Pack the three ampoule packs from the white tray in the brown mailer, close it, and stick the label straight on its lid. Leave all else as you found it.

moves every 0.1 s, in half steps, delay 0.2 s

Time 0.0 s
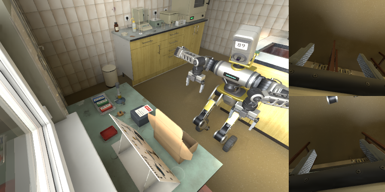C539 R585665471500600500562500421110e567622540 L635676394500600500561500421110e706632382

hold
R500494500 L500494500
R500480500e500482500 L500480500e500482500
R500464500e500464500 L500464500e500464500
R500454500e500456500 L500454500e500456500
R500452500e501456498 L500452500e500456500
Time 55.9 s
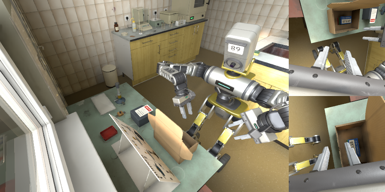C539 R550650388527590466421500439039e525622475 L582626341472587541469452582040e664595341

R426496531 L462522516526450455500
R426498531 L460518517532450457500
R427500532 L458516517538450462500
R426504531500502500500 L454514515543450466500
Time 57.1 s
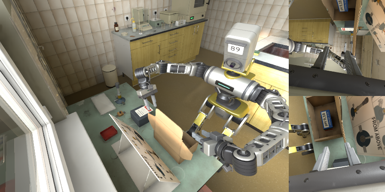C539 R502652407526590465419500441039e523626485 L550636349463541584407489465040e632616340

R483506504 L474500495519482502500
L493500497506494501500
R500500500
hold
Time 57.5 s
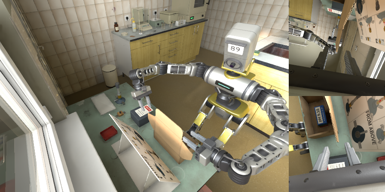C539 R495654409526590464419500441039e523626483 L540637347443518580419501442040e635623337

R501504498 L498502504
R506518492 L492504514499500502500
R510534487 L483506525
R512544483 L476506531499502502500
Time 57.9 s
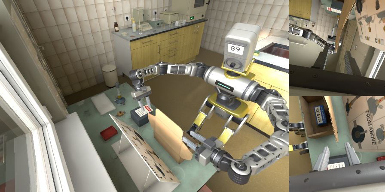C539 R496656408526590464419500441039e523627483 L539637348442517580419500441040e635623337

R512544483 L475508533
R511540485 L478508530
R510534487 L484506526
R506520492 L492502514
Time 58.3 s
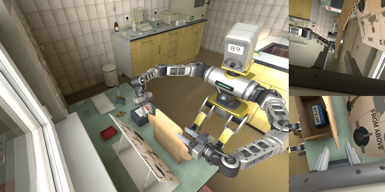C539 R498664405526590465419500441039e522631483 L534638354443517580418499442040e632623338

hold
hold
R500500500500500500461 L500500500500500500460
hold
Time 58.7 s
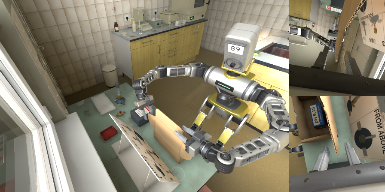C539 R499668403526590464419500442039e522633483 L533639357443517580418499442040e631623338

hold
hold
hold
hold
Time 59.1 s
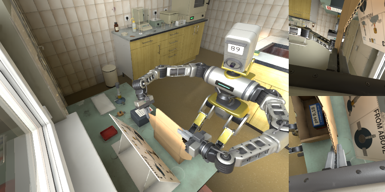C539 R499668403526590464419500442002e522633483 L533639357443517580418499442002e631623338

hold
hold
L501500498
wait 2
L509500504485500520500e521490492
L518502508471500537500e538488482
L523506512463500549500
L522510514458500556500
L523514512457500560500
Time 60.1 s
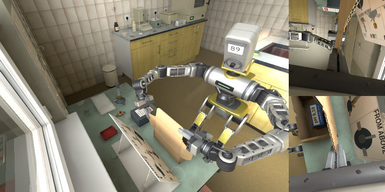C539 R499668403525590464419500442002e522633483 L535639358439517578421476443002e639623335

L521518511457502560500
L519522511457500560500
L518524510457500560500
L515528506457500560500
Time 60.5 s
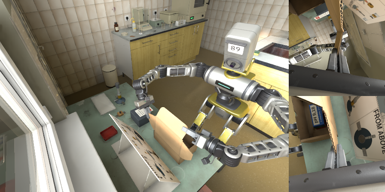C539 R499668403525590464419499442002e522633483 L539642361434513574438434456002e646627332

L511530505457500560500e519546495
L508530501458500560500
L504530500460500557500
L501526498463500549500
